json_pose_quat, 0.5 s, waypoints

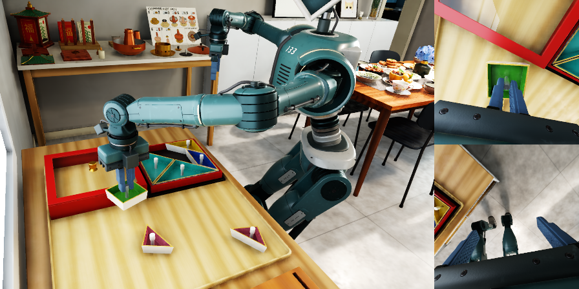R 373 -185 236, 0 0 -100, 0 -100 0, 110. L 519 447 107, 0 0 -100, -69 -72 0, 12. Base. Camera 255 1090 617, 6 -87 -49, -99 -11 8
{"right": {"position": [0.373, -0.185, 0.236], "rotation": [0.000, 1.000, 0.000, 0.000], "gripper": 0.110}, "left": {"position": [0.519, 0.447, 0.107], "rotation": [0.001, -0.927, 0.374, -0.001], "gripper": 0.012}, "base": [0.000, 0.000, 0.000]}

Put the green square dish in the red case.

{"left": {"position": [0.491, 0.244, 0.111], "rotation": [0.001, -0.968, 0.252, 0.001], "gripper": 0.000}}
